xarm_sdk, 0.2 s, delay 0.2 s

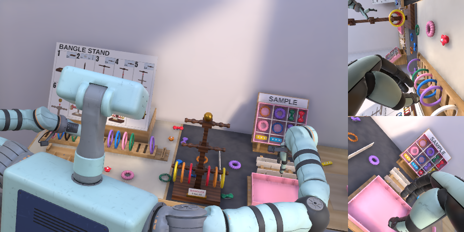R 654 -358 934, 0 0 -100, 96 28 0, 38, tips 12 14 104, 18 65 106, 3 65 105. L 569 339 846, 75 1 -66, -14 98 -15, 12, tips 12 -27 105, 17 -52 105, 3 -52 105. Base. Camera -542 -430 1801, 79 31 -53, 41 -91 9
right.set_servo_cartesian([653.5, -358.2, 934.0, -180.0, 0.1, 106.3])
right.set_gripper_position(403)
right.move_thumb(12.2, 14.0, 104.4)
right.move_index(18.1, 64.8, 105.7)
right.move_middle(3.3, 64.8, 105.1)
left.set_servo_cartesian([569.0, 338.8, 846.0, -167.3, 47.1, -162.5])
left.set_gripper_position(126)
left.move_thumb(12.5, -27.3, 104.9)
left.move_index(17.3, -51.6, 105.3)
left.move_middle(3.1, -52.0, 105.4)
base.move(0.0, 0.0, 0.0)

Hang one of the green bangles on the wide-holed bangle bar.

right.set_servo_cartesian([653.6, -358.2, 934.1, -180.0, 0.1, 106.3])
right.set_gripper_position(404)
right.move_thumb(12.3, 13.7, 104.4)
right.move_index(18.0, 64.9, 105.7)
right.move_middle(3.4, 64.9, 105.1)
left.set_servo_cartesian([583.1, 430.6, 831.1, -171.3, 45.1, -162.8])
left.set_gripper_position(124)
left.move_thumb(12.4, -27.4, 104.9)
base.move(-0.1, -0.2, 0.0)
